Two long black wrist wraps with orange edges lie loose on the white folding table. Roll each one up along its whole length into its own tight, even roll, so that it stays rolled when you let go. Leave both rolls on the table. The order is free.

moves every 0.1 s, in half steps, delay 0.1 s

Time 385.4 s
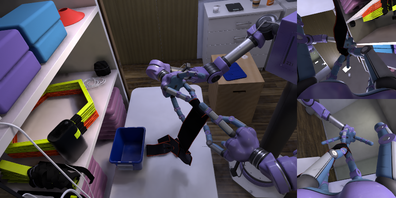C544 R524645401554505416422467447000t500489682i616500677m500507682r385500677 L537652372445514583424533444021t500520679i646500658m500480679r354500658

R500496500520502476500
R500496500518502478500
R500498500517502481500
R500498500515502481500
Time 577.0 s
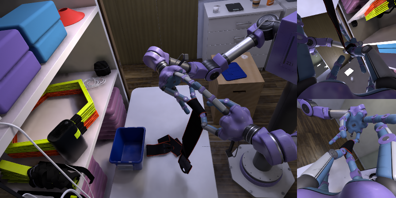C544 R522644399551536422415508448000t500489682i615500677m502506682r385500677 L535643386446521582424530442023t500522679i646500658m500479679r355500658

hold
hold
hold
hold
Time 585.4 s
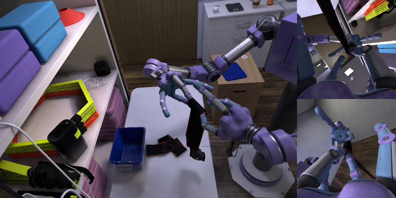C544 R521643399554507416494600504000t500489682i615500677m503506682r385500677 L535643386446521582424530442023t500522679i646500658m500479679r355500658

hold
hold
hold
hold
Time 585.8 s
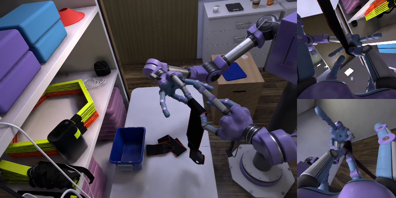C544 R521643399554507416494600504000t500489682i615500677m503506682r385500677 L535643386446521582424530442023t500522679i646500658m500479679r355500658

hold
hold
hold
hold
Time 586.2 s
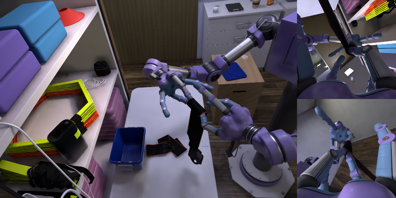C544 R521643399554507416494600504000t500489682i615500677m503506682r385500677 L535643386446521582424530442023t500522679i646500658m500479679r355500658

hold
hold
hold
hold
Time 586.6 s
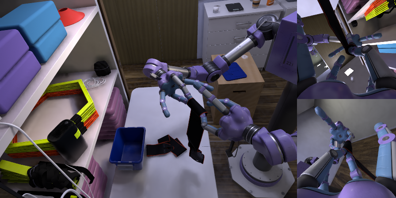C544 R521643399554507416494600504000t500489682i615500677m503506682r385500677 L535643386446521582424530442023t500522679i646500658m500479679r355500658

hold
hold
hold
hold
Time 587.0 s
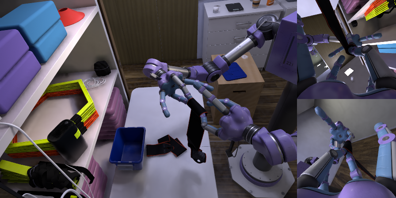C544 R521643399554507416494600504000t500489682i615500677m503506682r385500677 L535643386446521582424530442023t500522679i646500658m500479679r355500658

hold
hold
hold
hold
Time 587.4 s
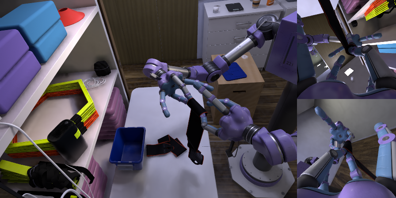C544 R521643399554507416494600504000t500489682i615500677m503506682r385500677 L535643386446521582424530442023t500522679i646500658m500479679r355500658

hold
hold
hold
hold
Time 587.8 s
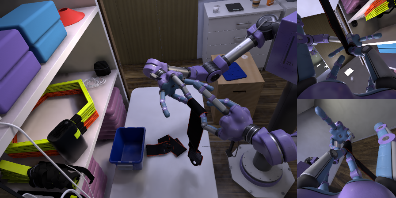C544 R521643399554507416494600504000t500489682i615500677m503506682r385500677 L535643386446521582424530442023t500522679i646500658m500479679r355500658

hold
hold
hold
hold
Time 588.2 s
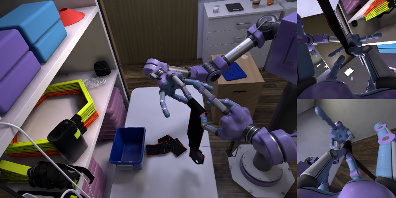C544 R521643399554507416494600504000t500489682i615500677m503506682r385500677 L535643386446521582424530442023t500522679i646500658m500479679r355500658

hold
hold
hold
hold
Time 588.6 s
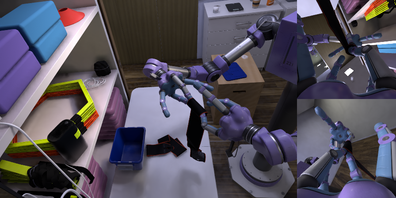C544 R521643399554507416494600504000t500489682i615500677m503506682r385500677 L535643386446521582424530442023t500522679i646500658m500479679r355500658

hold
hold
hold
hold
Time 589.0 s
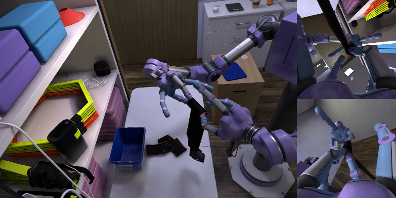C544 R521643399554507416494600504000t500489682i615500677m503506682r385500677 L535643386446521582424530442023t500522679i646500658m500479679r355500658

hold
hold
hold
hold
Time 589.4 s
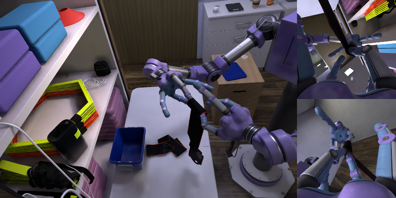C544 R521643399554507416494600504000t500489682i615500677m503506682r385500677 L535643386446521582424530442023t500522679i646500658m500479679r355500658

hold
hold
hold
hold
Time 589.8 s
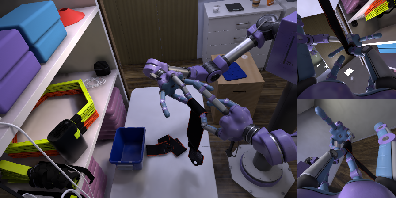C544 R521643399554507416494600504000t500489682i615500677m503506682r385500677 L535643386446521582424530442023t500522679i646500658m500479679r355500658

hold
hold
hold
hold
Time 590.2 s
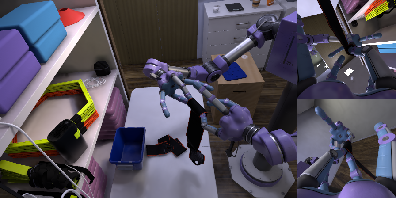C544 R521643399554507416494600504000t500489682i615500677m503506682r385500677 L535643386446521582424530442023t500522679i646500658m500479679r355500658

hold
hold
hold
hold
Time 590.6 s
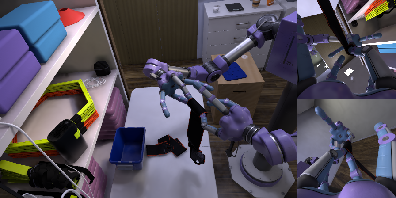C544 R521643399554507416494600504000t500489682i615500677m503506682r385500677 L535643386446521582424530442023t500522679i646500658m500479679r355500658

hold
hold
hold
hold
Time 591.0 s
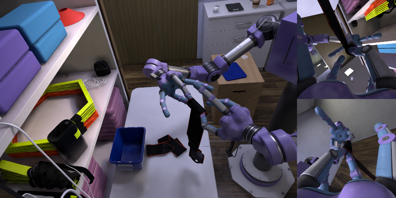C544 R521643399554507416494600504000t500489682i615500677m503506682r385500677 L535643386446521582424530442023t500522679i646500658m500479679r355500658

hold
hold
hold
hold
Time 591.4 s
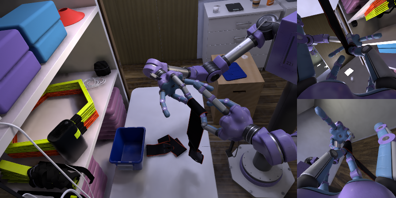C544 R521643399554507416494600504000t500489682i615500677m503506682r385500677 L535643386446521582424530442023t500522679i646500658m500479679r355500658

hold
hold
hold
hold
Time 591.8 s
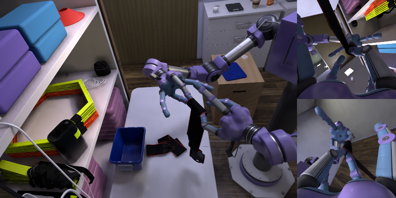C544 R521643399554507416494600504000t500489682i615500677m503506682r385500677 L535643386446521582424530442023t500522679i646500658m500479679r355500658

hold
hold
hold
hold
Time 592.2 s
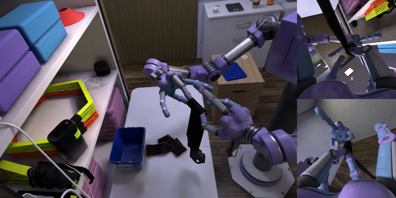C544 R521643399554507416494600504000t500489682i615500677m503506682r385500677 L535643386446521582424530442023t500522679i646500658m500479679r355500658

hold
hold
hold
hold
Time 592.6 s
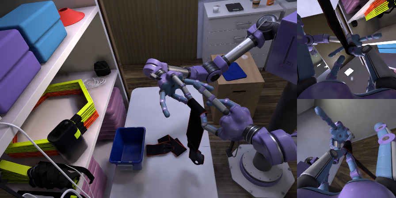C544 R521643399554507416494600504000t500489682i615500677m503506682r385500677 L535643386446521582424530442023t500522679i646500658m500479679r355500658

hold
hold
hold
hold
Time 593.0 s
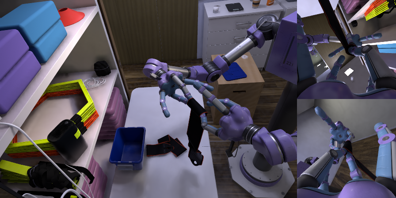C544 R521643399554507416494600504000t500489682i615500677m503506682r385500677 L535643386446521582424530442023t500522679i646500658m500479679r355500658

hold
hold
hold
hold
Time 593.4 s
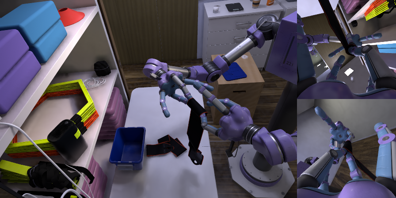C544 R521643399554507416494600504000t500489682i615500677m503506682r385500677 L535643386446521582424530442023t500522679i646500658m500479679r355500658

hold
hold
hold
hold
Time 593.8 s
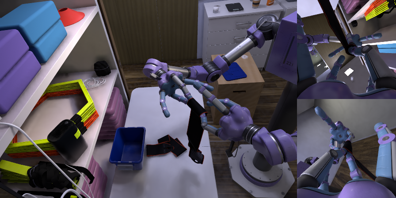C544 R521643399554507416494600504000t500489682i615500677m503506682r385500677 L535643386446521582424530442023t500522679i646500658m500479679r355500658

hold
hold
hold
hold
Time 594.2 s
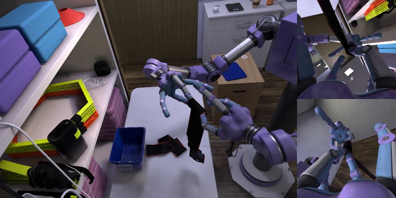C544 R521643399554507416494600504000t500489682i615500677m503506682r385500677 L535643386446521582424530442023t500522679i646500658m500479679r355500658

hold
hold
hold
L500502500496502504500
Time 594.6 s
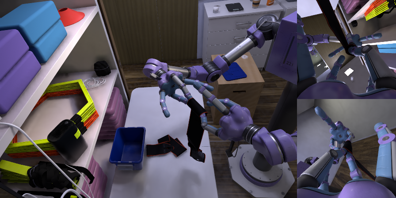C544 R521643399554507416494600504000t500489682i615500677m503506682r385500677 L535643386446521582424530442023t500522679i646500658m500479679r355500658

L502506500484506525500
L504512500468512549500
L504516498459516563500
L500516498457516564500
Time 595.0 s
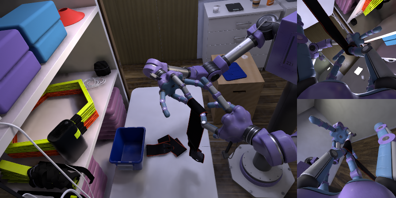C544 R521643399554507416494600504000t500489682i615500677m503506682r385500677 L536645386446521582417501445023t500522679i646500658m500479679r355500658

L500514498468512549500
L500508498480508532500t500495500m500505500
L500504498491504515500
L498500498496502504500t500495500m500505500
